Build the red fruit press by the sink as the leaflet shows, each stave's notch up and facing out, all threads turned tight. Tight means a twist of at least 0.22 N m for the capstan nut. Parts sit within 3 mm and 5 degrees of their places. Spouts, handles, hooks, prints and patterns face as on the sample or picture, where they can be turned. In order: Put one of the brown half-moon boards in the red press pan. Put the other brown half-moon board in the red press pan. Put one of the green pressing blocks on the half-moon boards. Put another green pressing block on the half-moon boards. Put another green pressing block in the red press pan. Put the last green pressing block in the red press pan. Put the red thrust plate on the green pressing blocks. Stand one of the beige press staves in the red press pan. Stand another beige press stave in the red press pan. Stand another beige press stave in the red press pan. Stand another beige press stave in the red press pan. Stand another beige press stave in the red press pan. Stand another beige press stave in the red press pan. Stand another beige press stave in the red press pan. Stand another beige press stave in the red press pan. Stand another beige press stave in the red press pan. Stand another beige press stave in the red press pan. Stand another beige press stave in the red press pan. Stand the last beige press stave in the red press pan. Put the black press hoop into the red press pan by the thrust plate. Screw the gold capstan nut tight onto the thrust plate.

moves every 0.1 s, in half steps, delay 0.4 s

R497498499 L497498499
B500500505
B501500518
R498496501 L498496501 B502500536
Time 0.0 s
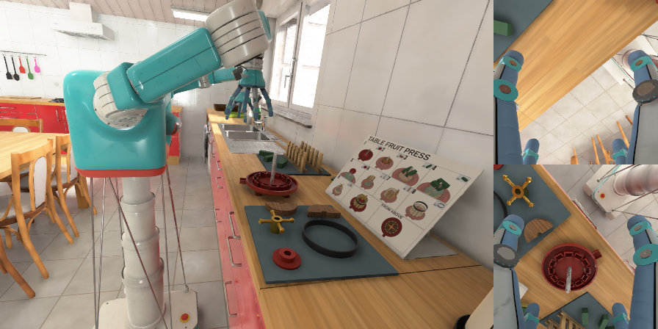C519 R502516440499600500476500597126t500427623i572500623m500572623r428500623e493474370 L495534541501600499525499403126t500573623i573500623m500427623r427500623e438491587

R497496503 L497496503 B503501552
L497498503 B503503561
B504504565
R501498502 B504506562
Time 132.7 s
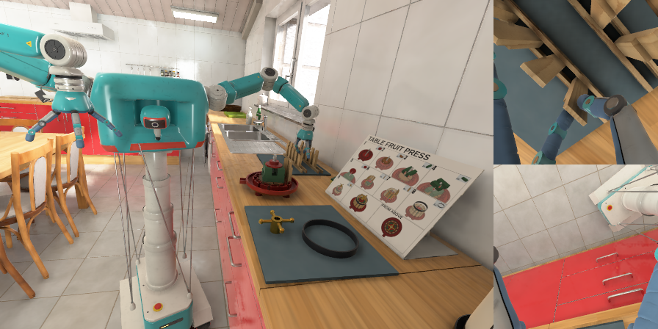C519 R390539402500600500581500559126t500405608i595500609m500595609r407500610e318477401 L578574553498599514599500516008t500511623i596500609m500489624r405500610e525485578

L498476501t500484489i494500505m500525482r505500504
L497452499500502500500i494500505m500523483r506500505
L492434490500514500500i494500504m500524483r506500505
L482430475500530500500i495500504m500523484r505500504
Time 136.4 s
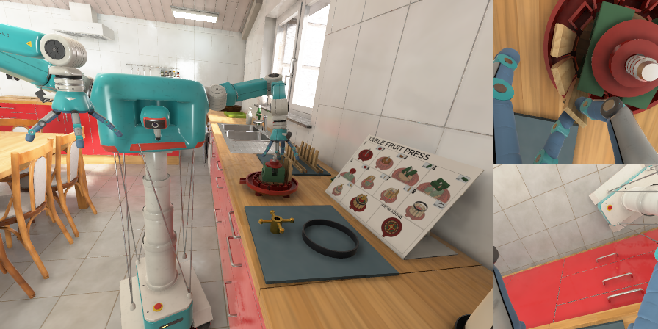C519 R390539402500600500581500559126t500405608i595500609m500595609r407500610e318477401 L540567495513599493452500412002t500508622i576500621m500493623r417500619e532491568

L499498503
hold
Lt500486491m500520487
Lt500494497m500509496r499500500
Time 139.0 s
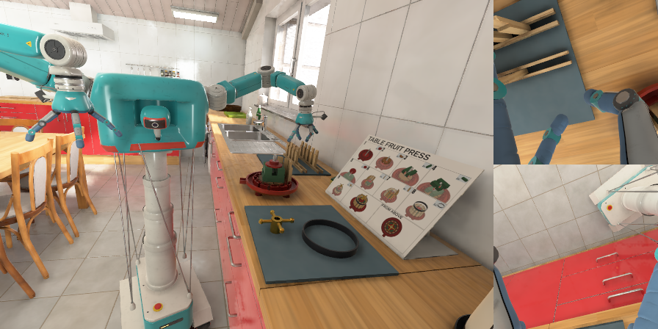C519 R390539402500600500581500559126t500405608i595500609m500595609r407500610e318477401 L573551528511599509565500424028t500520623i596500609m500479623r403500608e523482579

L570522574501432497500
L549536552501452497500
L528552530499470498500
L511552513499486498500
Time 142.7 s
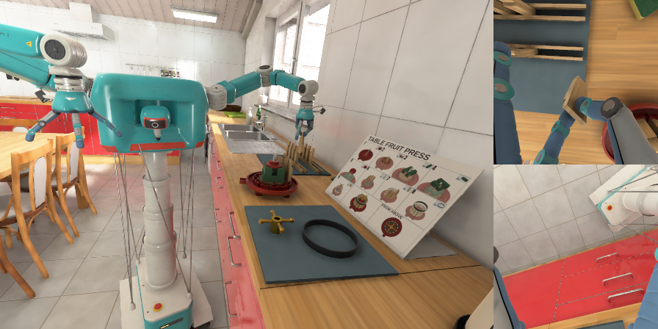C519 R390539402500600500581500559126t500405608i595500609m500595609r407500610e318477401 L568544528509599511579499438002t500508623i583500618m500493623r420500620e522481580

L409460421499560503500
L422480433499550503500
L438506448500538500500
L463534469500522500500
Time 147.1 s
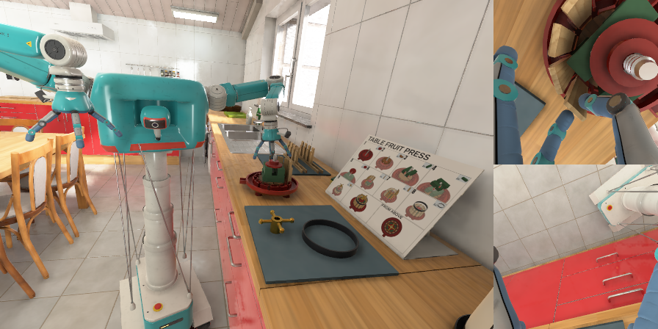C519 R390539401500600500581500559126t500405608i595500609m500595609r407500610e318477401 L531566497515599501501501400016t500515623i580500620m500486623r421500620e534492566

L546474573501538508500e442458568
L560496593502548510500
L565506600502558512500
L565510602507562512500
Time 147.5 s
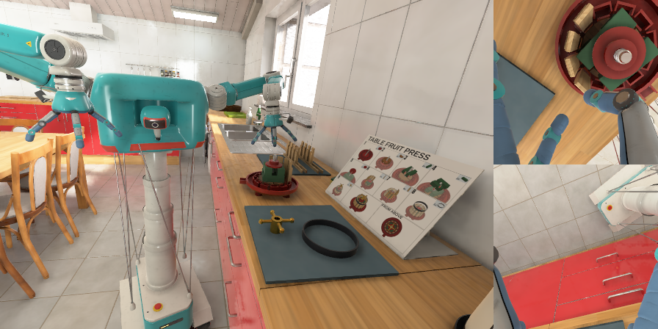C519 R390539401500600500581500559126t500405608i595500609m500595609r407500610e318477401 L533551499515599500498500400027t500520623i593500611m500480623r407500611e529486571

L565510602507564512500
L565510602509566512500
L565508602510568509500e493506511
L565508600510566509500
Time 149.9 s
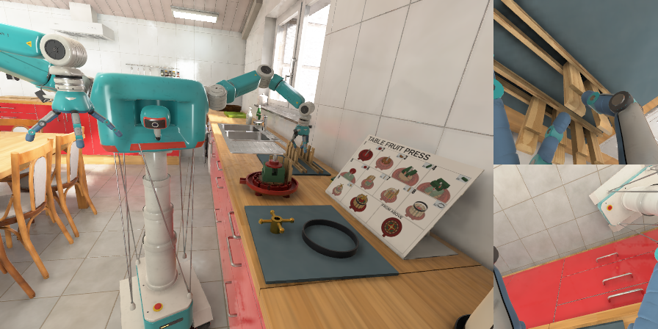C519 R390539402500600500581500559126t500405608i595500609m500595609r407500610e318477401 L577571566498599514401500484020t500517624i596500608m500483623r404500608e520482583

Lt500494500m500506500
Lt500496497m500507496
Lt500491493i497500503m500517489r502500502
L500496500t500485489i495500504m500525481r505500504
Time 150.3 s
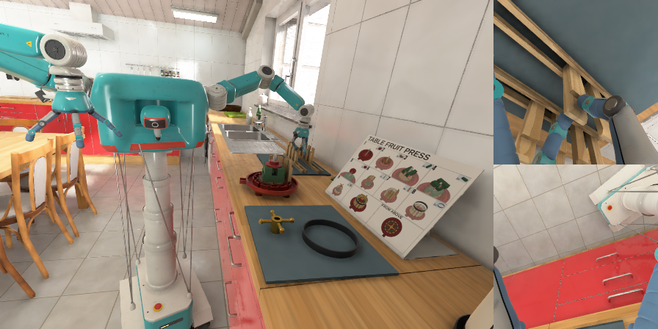C519 R390539402500600500581500559126t500405608i595500609m500595609r407500610e318477401 L577573566498599514401500484008t500511624i596500608m500489624r404500608e521483583

L497474499t500483489i495500504r507500505
L494450496500502500500i495500504m500524483r506500505
L488430485500510500500i495500504r505500504e474488522
L479422472500520500500i495500504r506500504
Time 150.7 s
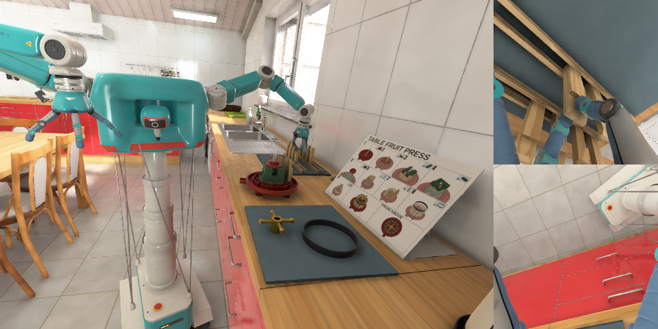C519 R390539402500600500581500559126t500405608i595500609m500595609r407500610e318477401 L577573566498599514401500484004t500508623i596500609m500492624r404500609e521483583

L459424447500530500500i494500504
L443432427501536502500i494500504r505500503
L436442413501540502500r506500503
L434448409498542501500i496500502r506500503
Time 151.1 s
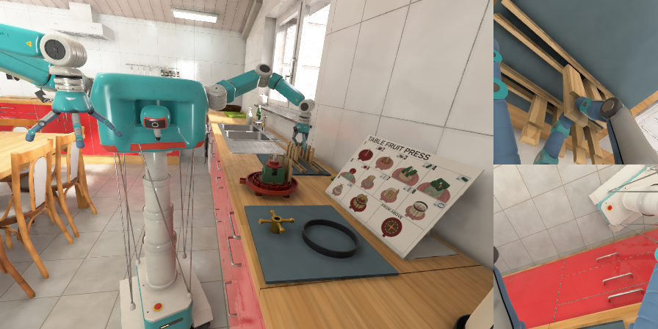C519 R390539402500600500581500559126t500405608i595500609m500595609r407500610e318477401 L576565564498599514401500487002t500508623i590500614m500493623r410500614e517480585

L433452410498544501500
L430450409500546500500i497500501r505500502
L430452409501546502500i497500502r504500502
L432452408499546503500i496500502e534518477
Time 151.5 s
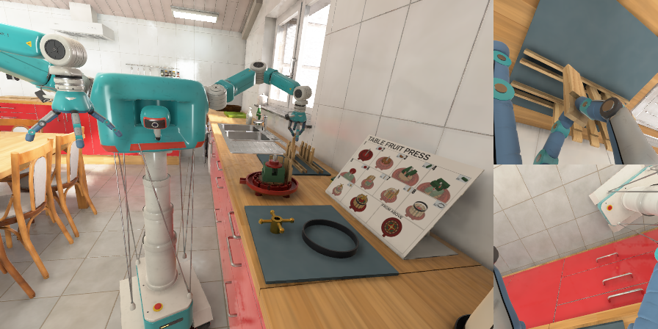C519 R390539402500600500581500559126t500405608i595500609m500595609r407500610e318477401 L565550550502599514401500513002t500508623i584500618m500493623r417500618e512477589

L431452406499546503500
L432450408500546500500
L432452408500544500500
L433458410499540503500i498500500
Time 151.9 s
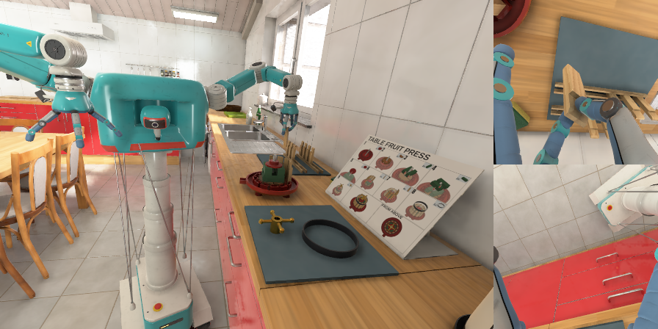C519 R390539402500600500581500559126t500405608i595500609m500595609r407500610e318477401 L550540530507599513411500545002t500508623i580500620m500493623r423500621e513477588

L438480418499534503500
L446504430500528500500
L463532452500518500500
L480550473500510500500
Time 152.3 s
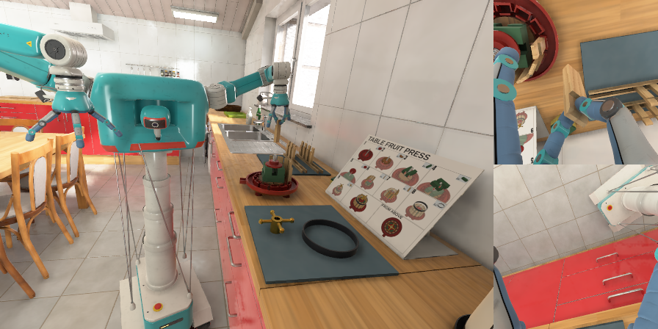C519 R390539402500600500581500559126t500405608i595500609m500595609r407500610e318477401 L535530510511599510431500572002t500508623i577500622m500493623r425500622e524482577

L490562491
L496564500498502501500
L498564501
L500564500
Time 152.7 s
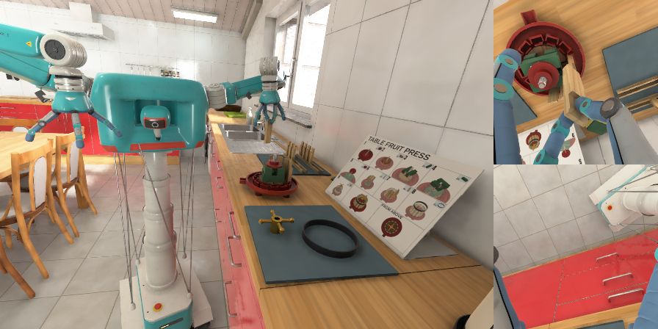C519 R390539401500600500581500559126t500405608i595500609m500595609r407500610e318477401 L524530496512599508447500585002t500508623i575500622m500493623r425500622e533486562

L501566502500500500500
L501564502
L499554503
L499542503
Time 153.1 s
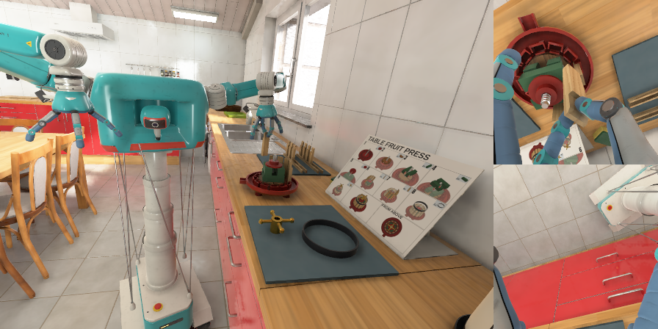C519 R390539402500600500581500559126t500405608i595500609m500595609r407500610e318477401 L523544494512599507449500586002t500508623i575500622m500493623r425500622e535489561

L498522501
hold
hold
hold
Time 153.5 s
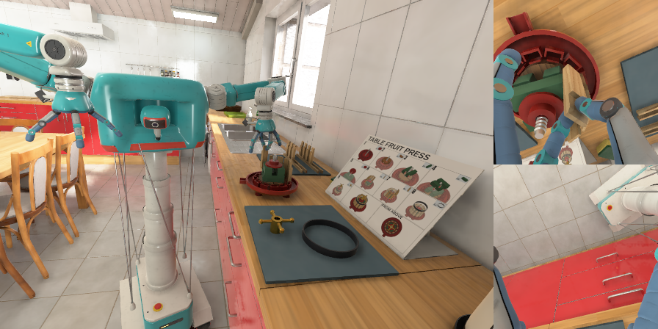C519 R390539402500600500581500559126t500405608i595500609m500595609r407500610e318477401 L523558494512599507449500586002t500508623i575500622m500493623r425500622e536494559

L501498504
L504502505
L502506506
L501508504
L501508502501500497500
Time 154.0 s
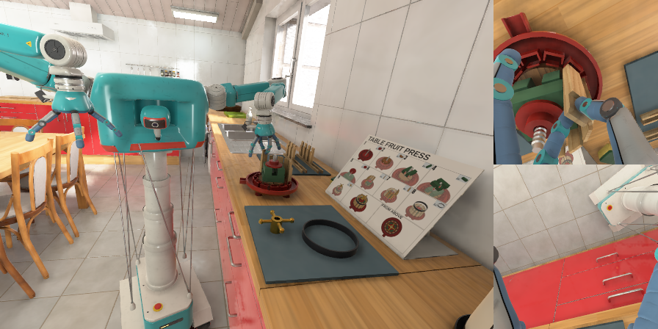C519 R390539402500600500581500559126t500405608i595500609m500595609r407500610e318477401 L523561494512599507449500586002t500508623i575500622m500493623r425500622e537495559

L501508502
L498510501
L498510501e501498497
L499510503
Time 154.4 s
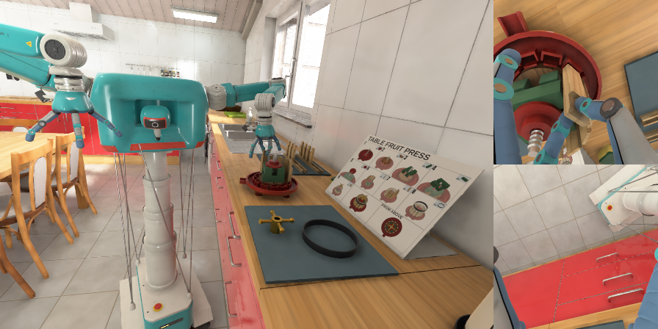C519 R390539402500600500581500559126t500405608i595500609m500595609r407500610e318477401 L523563495512599507449500586002t500508623i575500622m500493623r425500622e536495559

L498508501
L498510501
L501510502
L501506502
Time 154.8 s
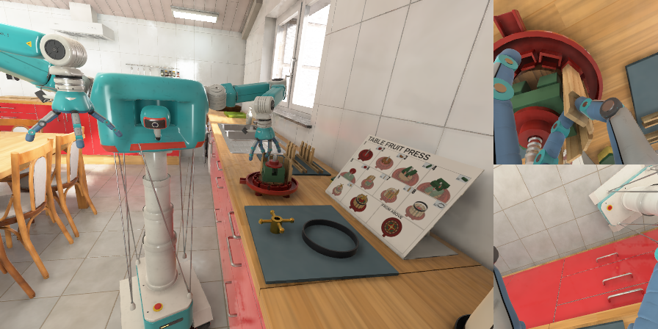C519 R390539402500600500581500559126t500405608i595500609m500595609r407500610e318477401 L523565495513599508449500586002t500508623i575500622m500493623r425500622e537496558

L498502501
hold
hold
L501496502t500485491m500520487
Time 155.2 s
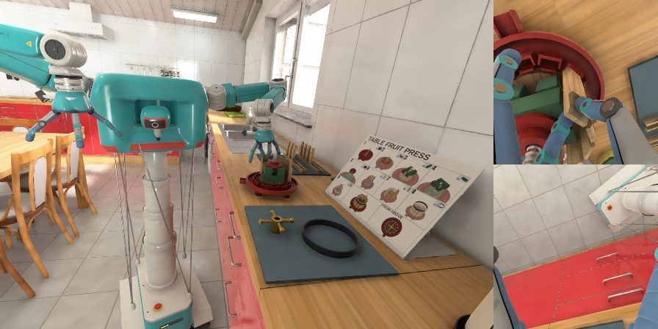C519 R390539402500600500581500559126t500405608i595500609m500595609r407500610e318477401 L523568495513599508449500586002t500508623i575500622m500493623r425500622e537496558

Lt500494496m500509495
Lt500501500m500499500
Lt500502500m500498500
L498494501t500503500m500497500
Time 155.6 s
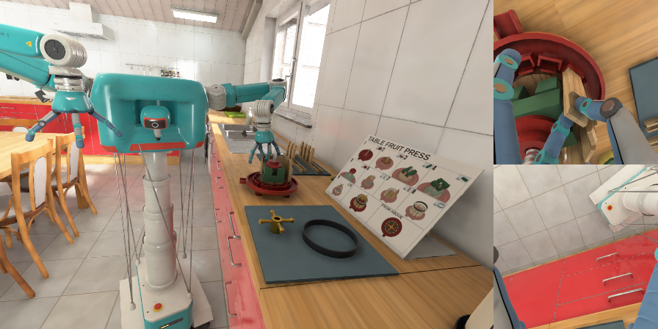C519 R390539402500600500581500559126t500405608i595500609m500595609r407500610e318477401 L523568495513599508449500586002t500508623i575500622m500493623r425500622e537497558

L498488501t500504500m500497500
L500470500t500510500i508500496m500490500r491500496
L501448504500496500500i514500493m500490500r488500494
L511434513499478503500i516500491r488500493
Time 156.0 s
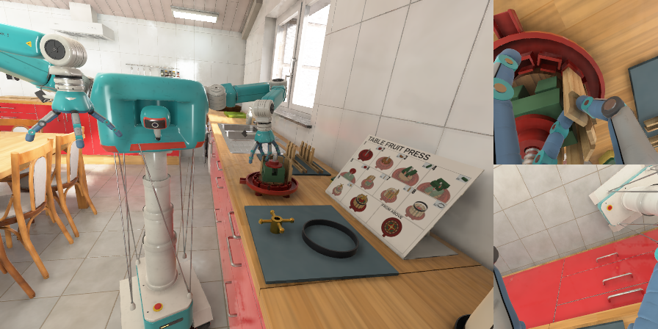C519 R390539402500600500581500559126t500405608i595500609m500595609r407500610e318477401 L523568495513599507449500586007t500510623i575500622m500490624r425500622e537496558

L525432527497458503500i512500492r492500494
L545452547497432503500i509500493r494500495
L562478563497412503500i506500495r492500494
L568494569494402502500r493500494
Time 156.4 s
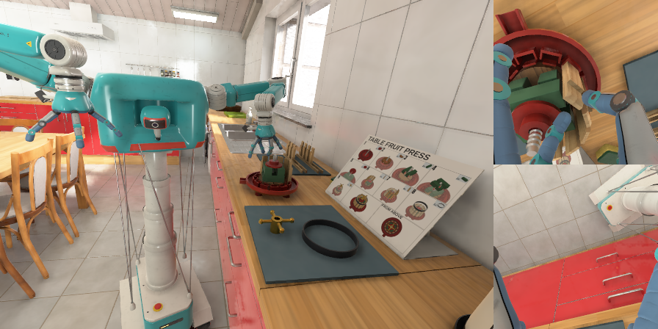C519 R390539401500600500581500559126t500405608i595500609m500595609r407500610e318477401 L524561495513599508447500585024t500519623i584500617m500482623r416500618e536494559

L565498567494402500500i502500498r495500496
L560498563494402500500
L559498561493400498500
L558500559495400498500e471484530
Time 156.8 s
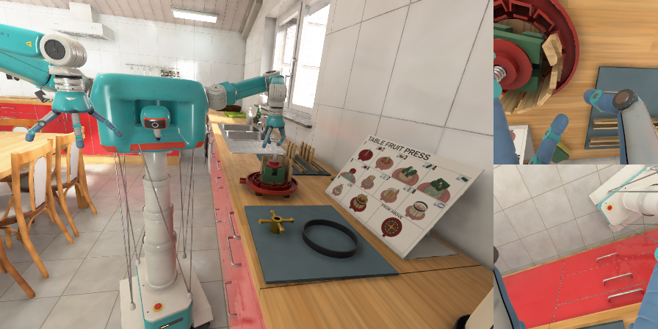C519 R390539402500600500581500559126t500405608i595500609m500595609r407500610e318477401 L534553505505599510411500545028t500521623i594500610m500479624r407500611e530487570

L556500558494402496500e475488524
L553498557494402496500e478488521
L553498557495400493500
L552498555497402492500
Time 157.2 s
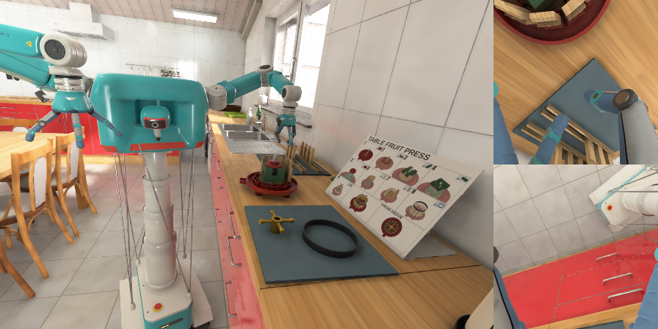C519 R390539402500600500581500559126t500405608i595500609m500595609r407500610e318477401 L548553518499600506404500473028t500521623i596500608m500479624r404500608e522481579

L552500555497402492500
L552498555499400492500
L552498555500400494500
L553498557502400493500
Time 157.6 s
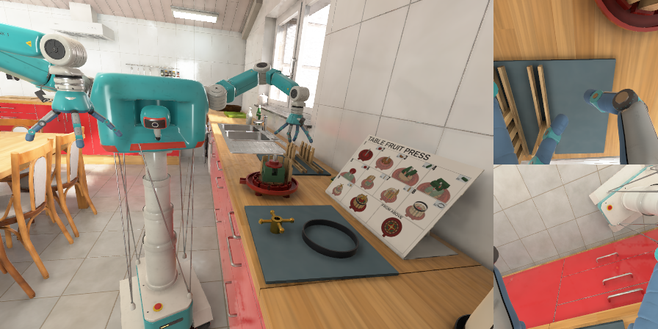C519 R390539402500600500581500559126t500405608i595500609m500595609r407500610e318477401 L559553530499600501447500415028t500521623i596500608m500479624r404500608e517478584

L555500556504402492500
L557498556504402492500e514512491
L558498558504400492500e519518489
L561498561506400493500
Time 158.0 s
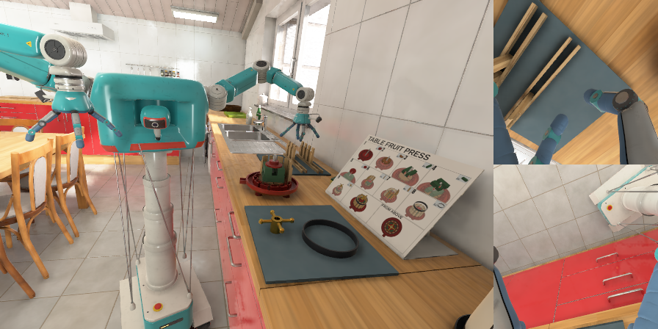C519 R390539402500600500581500559126t500405608i595500609m500595609r407500610e318477401 L571553542503600501518500402028t500521623i596500608m500479624r404500608e515476584

L562500564507402495500
L564508564508404497500
L561518561506412498500
L544536543506434498500
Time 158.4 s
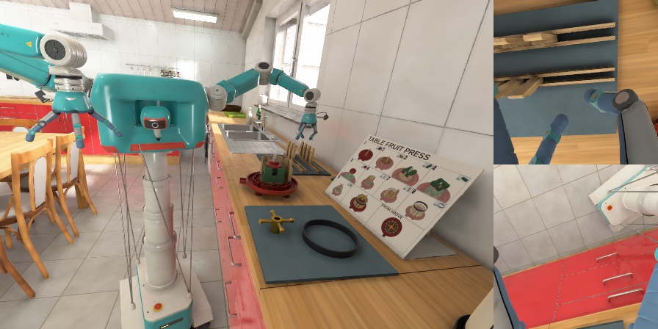C519 R390539402500600500581500559126t500405608i595500609m500595609r407500610e318478401 L584554554505600506580500440028t500521623i596500608m500479624r404500608e518478582

L523550528504458499500
L509552512502482499500
L502542506
L501524502
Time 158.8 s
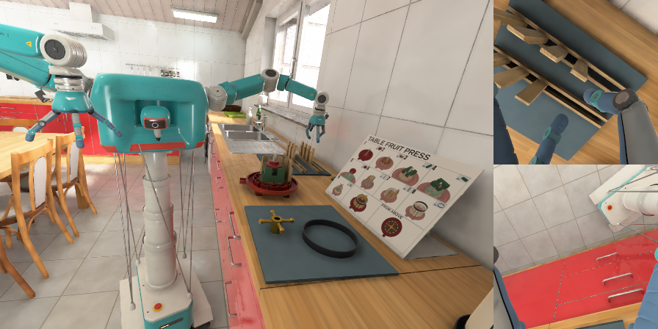C519 R390539402500600500581500559126t500405608i595500609m500595609r407500610e318478401 L597557567499599512600500503028t500521623i596500608m500479624r404500608e527486576

hold
hold
hold
L500506500t500495500m500506500
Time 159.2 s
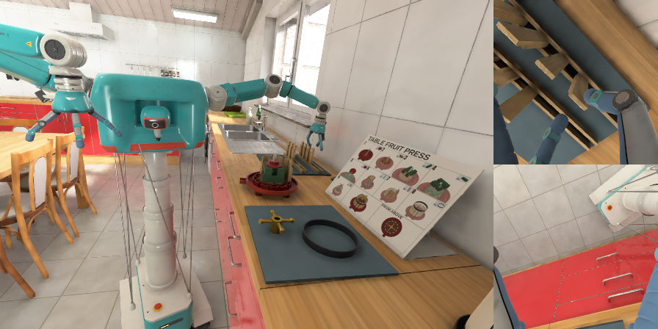C519 R390539402500600500581500559126t500405608i595500609m500595609r407500610e318478401 L599567569497599514599500516028t500521623i596500608m500479624r404500608e531493572

L499516498500498500500
L497520499t500495500m500506500
L498520501t500495500m500506499
L498516501t500495500m500506500
L500508500t500495500m500506500
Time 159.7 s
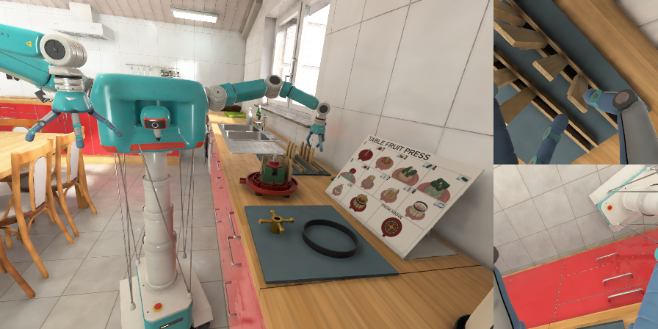C519 R390539402500600500581500559126t500405608i595500609m500595609r407500610e318478401 L599568569498599514599500515026t500520623i596500608m500480624r404500608e531494572

L501502502t500495500m500506500
Lt500495500m500506500
Lm500505499
L498498501t500494496i500500501m500511494r501500501
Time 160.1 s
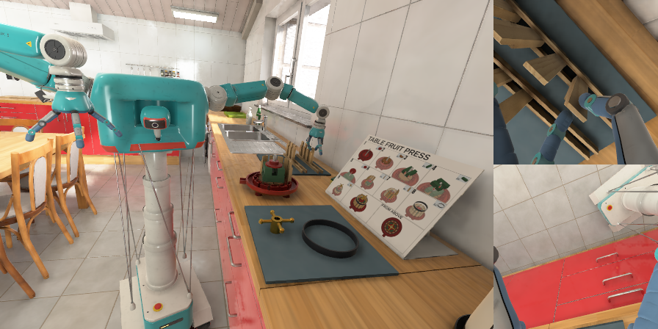C519 R390539402500600500581500559126t500405608i595500609m500595609r407500610e318478401 L599573569497599514599500516013t500513623i596500608m500487623r404500608e532496571

Lt500488492i498500502m500519487r503500503
L498494501t500483488i495500504m500525481r506500505
L499474503i495500504r506500505
L497450499t500483489i495500504m500524483r506500505
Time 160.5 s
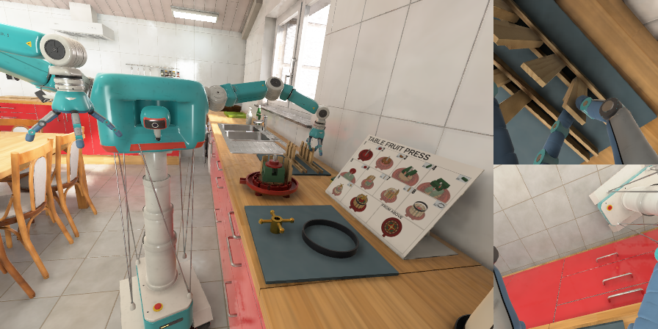C519 R390539402500600500581500559126t500405608i595500609m500595609r407500610e318478401 L599573569497599514599500516005t500509624i596500608m500491625r404500608e532496571

L490430489499502498500i495500504r505500504
L476420477500506500500i495500504r505500504
L451428454500512500500i494500504
L429444430500516500500i494500504
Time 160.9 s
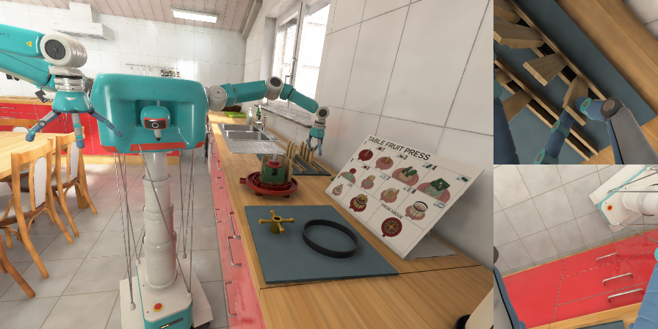C519 R390539402500600500581500559126t500405608i595500609m500595609r407500610e318478401 L599572569497599514599500516002t500508623i592500611m500493623r408500612e532495571

L416454416500518500500
L412458413500518500500i494500503r501500501e465466526
L410458412499520503500i494500503e473478520
L410458412499522503500e481486513
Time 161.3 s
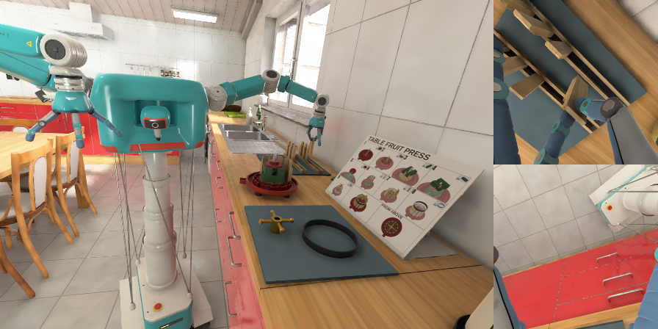C519 R390539402500600500581500559126t500405608i595500609m500595609r407500610e318478401 L593557564499599514599500512002t500508623i587500616m500493623r414500617e526486576

L410458414501524502500i495500502
L412458411499524503500
L412458411499522503500
L412460411498522501500
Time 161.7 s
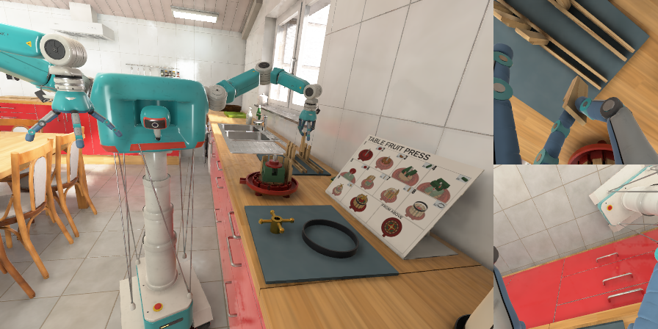C519 R390539402500600500581500559126t500405608i595500609m500595609r407500610e318477401 L575547545501599514600499497002t500508623i580500619m500493623r415500618e519477581

L410458412498524501500
L410458412501522502500
L412458411501522502500
L414460410499520503500
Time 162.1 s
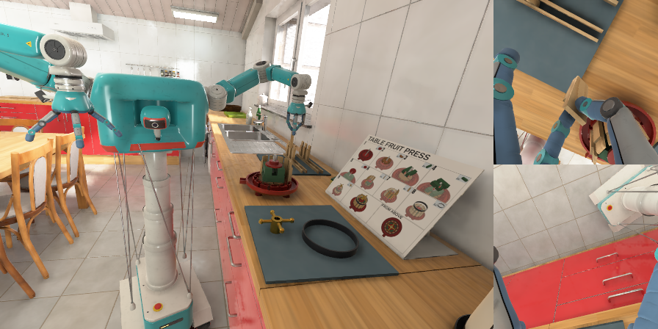C519 R390539402500600500581500559126t500405608i595500609m500595609r407500610e318478401 L556539527503599514598500480002t500508623i576500621m500493623r416500618e518476581

L415460414498518501500e559546401
L417466420500516500500e546530389
L434492437500512500500e528516409
L454522457501510502500e516516441
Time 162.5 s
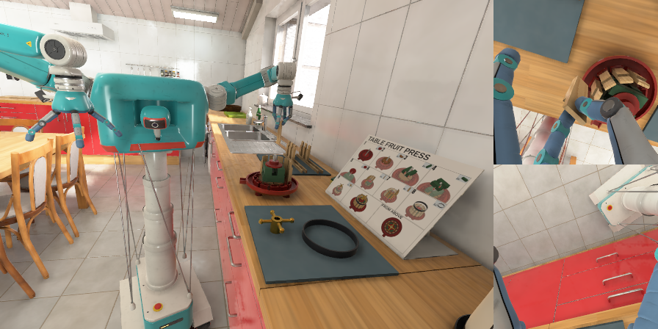C519 R390539402500600500581500559126t500405608i595500609m500595609r407500610e318477401 L536530508506599513593500464002t500508623i575500621m500493623r416500618e527483573

L478546480e508516476
L492560495
L498566501
L498566501
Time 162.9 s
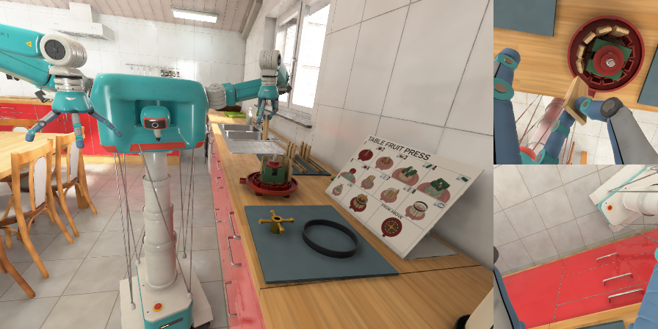C519 R390539401500600500581500559126t500405608i595500609m500595609r407500610e318477401 L520524491507599512588499453002t500508623i575500621m500493623r416500618e537490551

L499566503
L501566502
L501566502
L499564503
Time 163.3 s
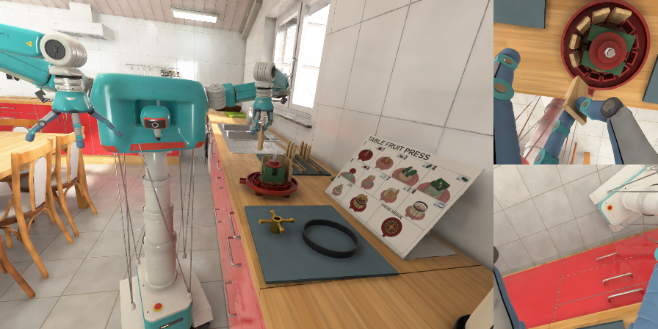C519 R390539402500600500581500559126t500405608i595500609m500595609r407500610e318477401 L517537488507599513587500451002t500508623i575500621m500493623r416500618e539494548

L499554503
L499542503
L498524501
hold
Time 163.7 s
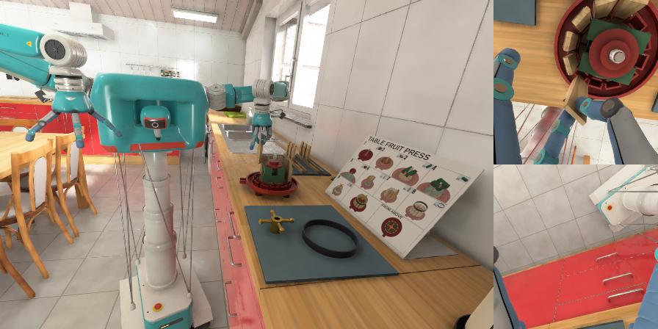C519 R390539402500600500581500559126t500405608i595500609m500595609r407500610e318477401 L517551488506599513587500451002t500508623i575500621m500493623r416500618e539499549

L500498500499500498500
L501496502
hold
hold
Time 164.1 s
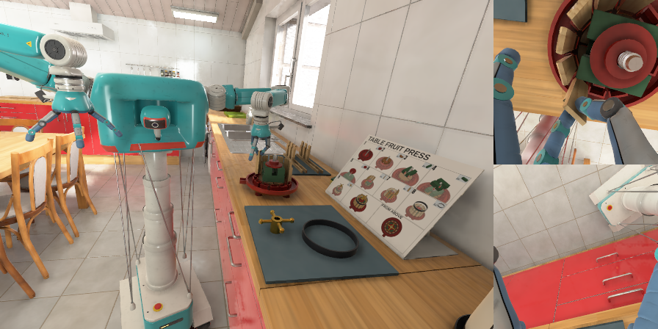C519 R390539402500600500581500559126t500405608i595500609m500595609r407500610e318477401 L517561488506599512587500451002t500508623i575500621m500493623r416500618e540503549

L499500503501500502500
L501506502503500501500
L501508502503500501500
L499510503
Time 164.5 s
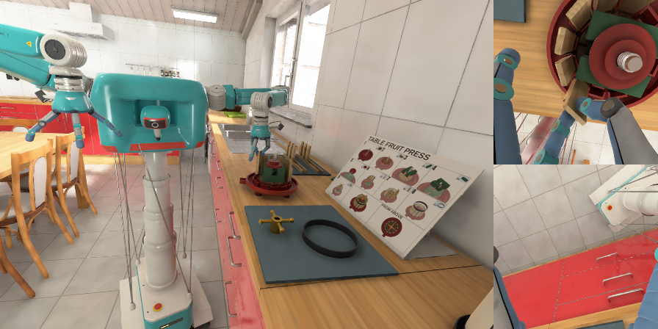C519 R390539402500600500581500559126t500405608i595500609m500595609r407500610e318477401 L517561488507599512587500451002t500508623i575500621m500493623r416500618e540503549

L499510503
L499508503
L500508500
L500508500
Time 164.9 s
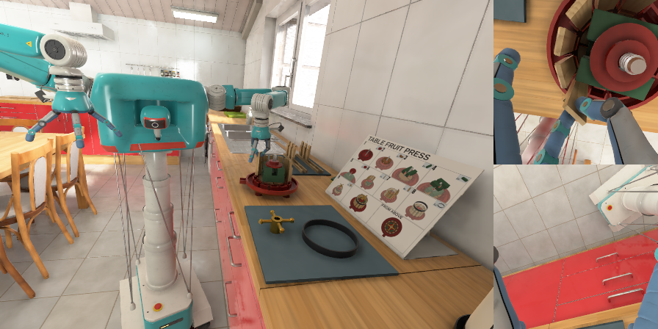C519 R390539401500600500581500559126t500405608i595500609m500595609r407500610e318477401 L517563488506599513587501451002t500508623i575500621m500493623r416500618e540504548

L499508503
L499510503
L498510501
L500506500
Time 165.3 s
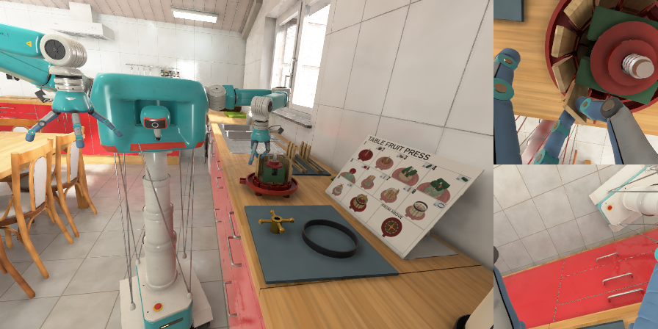C519 R390539402500600500581500559126t500405608i595500609m500595609r407500610e318477401 L517565488506599513587501451002t500508623i575500621m500493623r416500618e540505548

hold
L499498503
L499498503
hold
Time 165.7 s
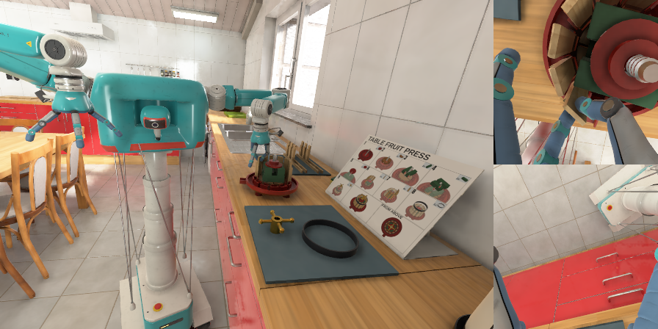C519 R390539402500600500581500559126t500405608i595500609m500595609r407500610e318477401 L517568488506599513587501451002t500508623i575500621m500493623r416500618e540506548

hold
Lt500486491m500519487
L498496501t500495497m500508496
Lt500501500m500499500r499500500
Lt500502500m500498500
L501494502t500503500m500497500
